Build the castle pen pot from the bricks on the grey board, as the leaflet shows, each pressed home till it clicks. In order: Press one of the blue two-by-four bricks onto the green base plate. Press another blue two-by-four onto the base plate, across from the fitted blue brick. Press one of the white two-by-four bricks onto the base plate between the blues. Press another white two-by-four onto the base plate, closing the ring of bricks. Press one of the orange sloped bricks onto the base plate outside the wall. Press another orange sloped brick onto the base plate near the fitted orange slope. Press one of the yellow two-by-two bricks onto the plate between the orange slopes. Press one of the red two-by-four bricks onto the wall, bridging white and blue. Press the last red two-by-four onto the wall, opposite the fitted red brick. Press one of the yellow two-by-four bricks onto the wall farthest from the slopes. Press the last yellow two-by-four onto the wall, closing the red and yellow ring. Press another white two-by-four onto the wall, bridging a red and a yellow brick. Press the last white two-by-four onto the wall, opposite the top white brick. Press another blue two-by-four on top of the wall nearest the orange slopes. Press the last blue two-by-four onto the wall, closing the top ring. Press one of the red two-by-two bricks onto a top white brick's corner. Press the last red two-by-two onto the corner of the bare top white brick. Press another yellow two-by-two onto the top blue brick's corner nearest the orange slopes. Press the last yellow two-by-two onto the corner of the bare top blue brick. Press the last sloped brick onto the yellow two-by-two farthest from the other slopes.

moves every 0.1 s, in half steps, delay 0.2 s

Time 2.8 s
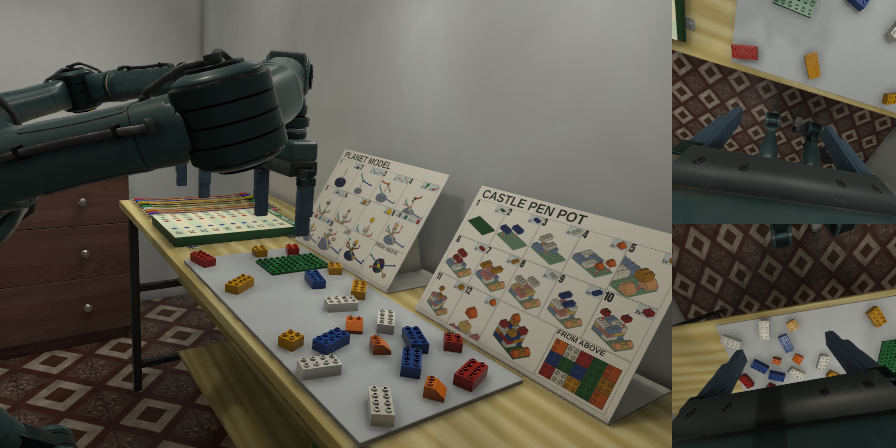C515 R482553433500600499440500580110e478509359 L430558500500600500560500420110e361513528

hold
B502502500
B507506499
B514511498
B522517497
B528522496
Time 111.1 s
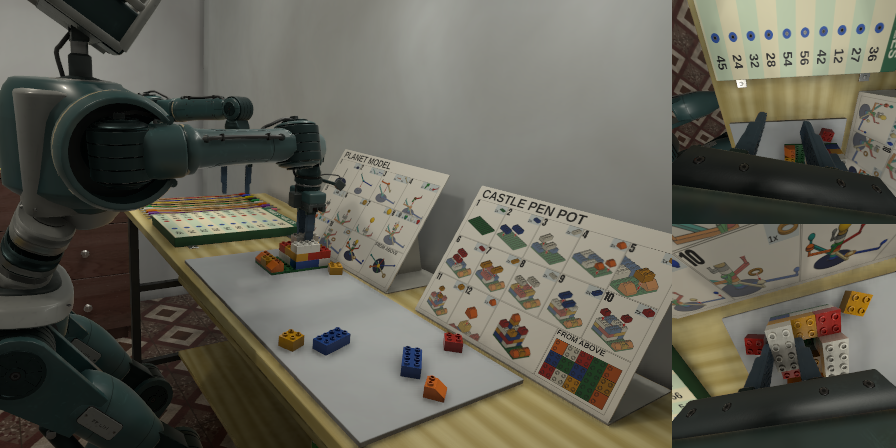C515 R485597558499600499553500415030e483528484 L438574577500600500595500530048e369527608

hold
R500504500500500500518
hold
hold
hold
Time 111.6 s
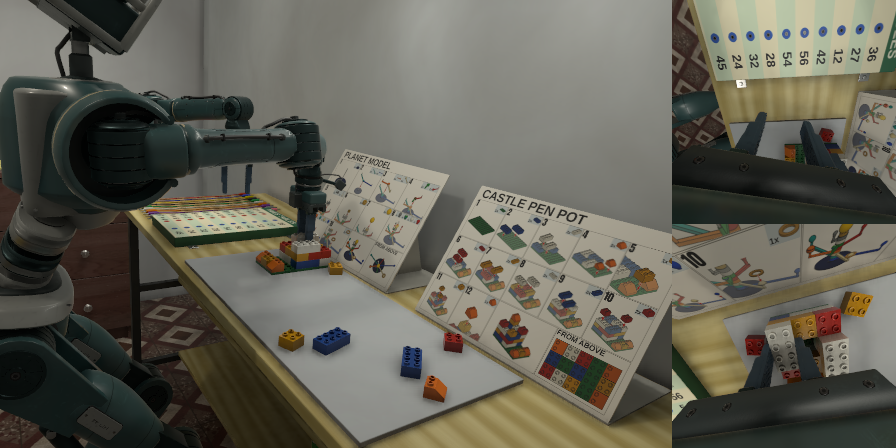C515 R485597558499600499553500415039e483528484 L438574577500600500595500530048e369527608

R500496500
R501480498
R501462493
R505460465502498501500
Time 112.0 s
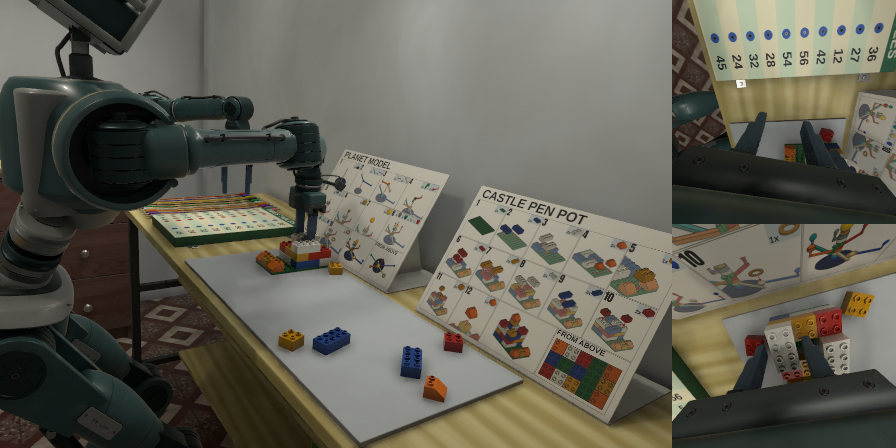C515 R485596557499600499553500415048e484527484 L438574577500600500595500530048e369527608

R510468433500494503500
R517480406499492502500
R517490393500492500500
R516498387500492500500
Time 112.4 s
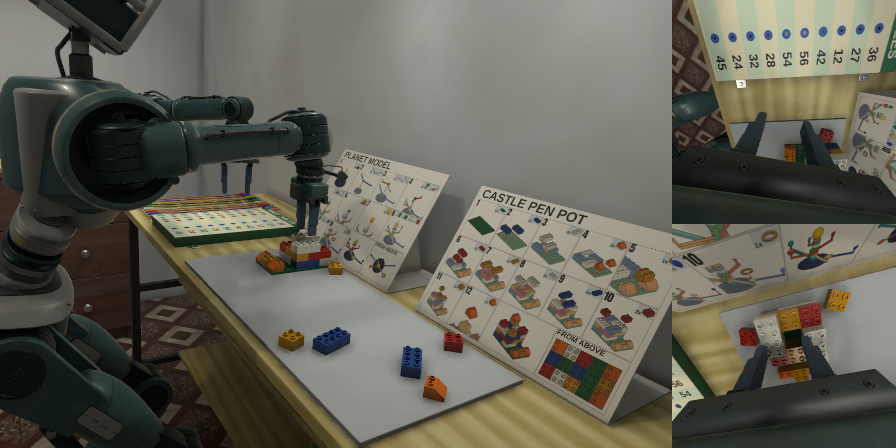C515 R487589548499600500555500417048e491522471 L438574577500600500595500530048e369527608

R516500384500492500500
R517500386499490502500
R517502386497490500500
R519502384497490500500
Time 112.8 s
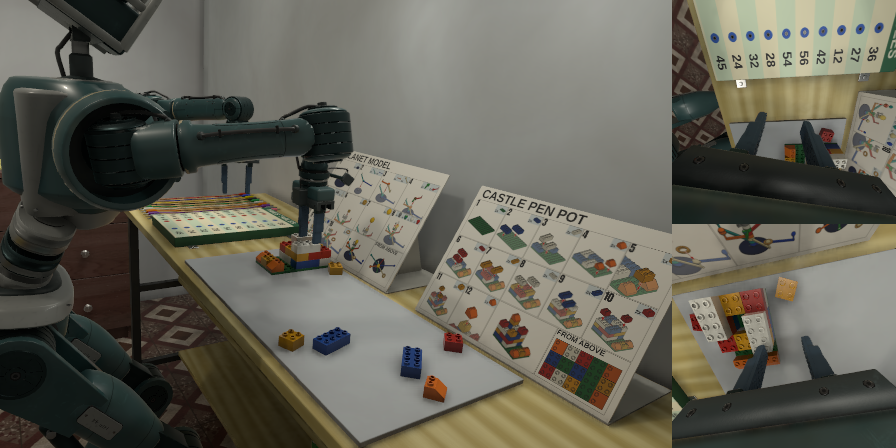C515 R490588524499600500560501420048e498520447 L438574577500600500595500530048e369527608

R519500384499492502500e496496389
R519500384500492500500
R517500386500492500500
R517502386497492500500
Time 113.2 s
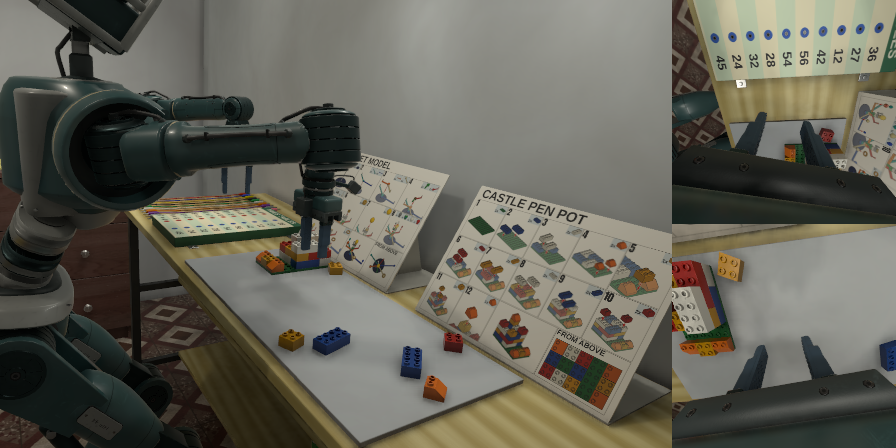C515 R494588499499600500565501424048e498519422 L438574577500600500595500530048e369527608

R518500389497490500500
R518500389500490500500
R518502389500492500500
R518504389499492502500
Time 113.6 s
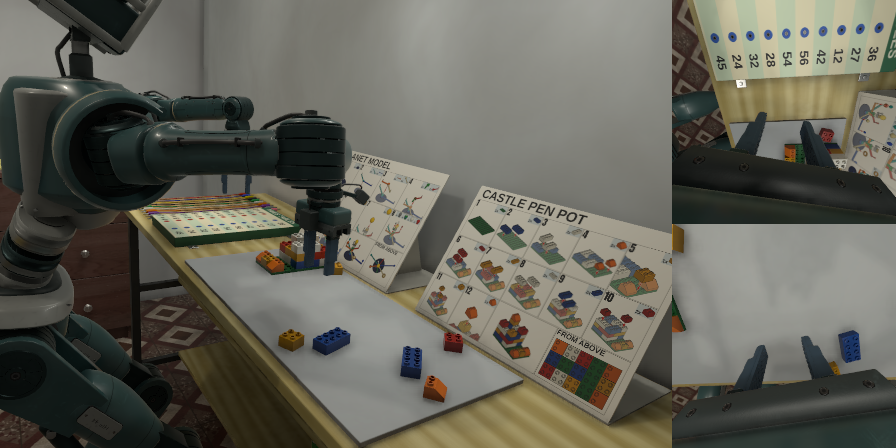C515 R498588475499600500571500429048e489523398 L438574577500600500595500530048e369527608

R517510393499492502500
R515526407498492499500
R510540426498494499500
R506548454
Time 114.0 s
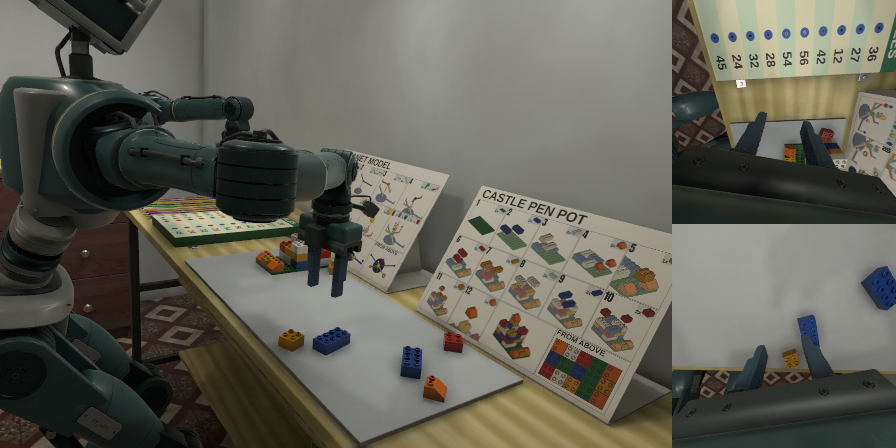C515 R502591449499600500575501434048e475529380 L438574577500600500595500530048e369527608

R504548475
R502538491
R500526497
R500512500
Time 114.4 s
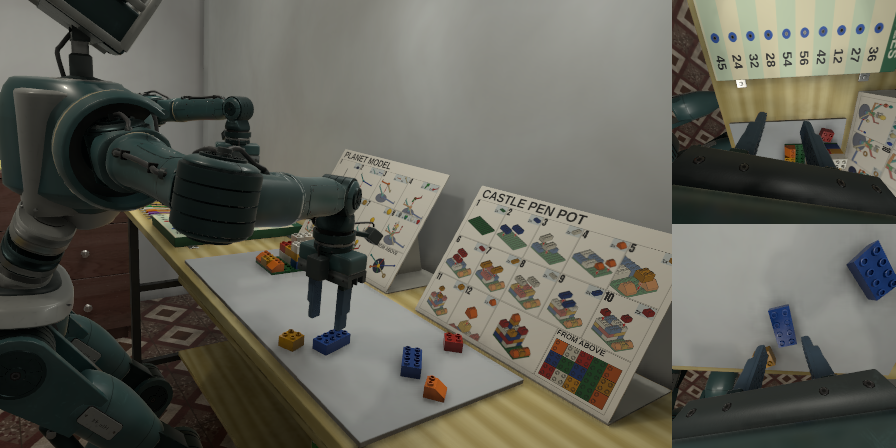C515 R502600443499600500576501435048e471531376 L438574577500600500595500530048e369527608

hold
hold
R500516500
R500530500
